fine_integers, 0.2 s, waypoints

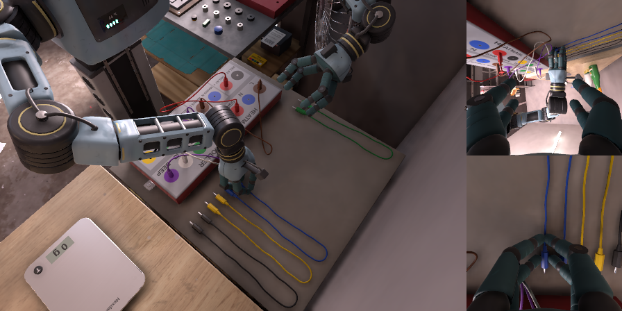R 532 -80 19, 21 1 -98, 2 -100 0, 0, tips 19 -6 133, 19 7 133, -19 14 131, -19 -12 131. L 531 121 180, -30 -81 -50, 89 -42 15, 84, tips 19 50 131, 19 -50 131, -19 -50 131, -19 51 131. Base. Camera 745 -328 751, -34 35 -87, 77 64 -4
53182,-7988,1914,-31216,-328,-3242,0,1857,-573,13267,1857,684,13312,-1857,1421,13094,-1857,-1231,13093,53128,12125,18011,19700,11320,-10060,8382,1867,5012,13144,1857,-4990,13089,-1857,-5042,13093,-1857,5050,13111,0,0,0

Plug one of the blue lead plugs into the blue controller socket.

53292,-8030,2343,-31210,-326,-3275,0,1857,427,12767,1857,-916,12512,-1857,21,12594,-1857,169,12593,53194,12117,17995,19702,11325,-10064,8422,1866,5036,13141,1857,-5082,13152,-1857,-5010,13126,-1857,5095,13140,-1,4,3
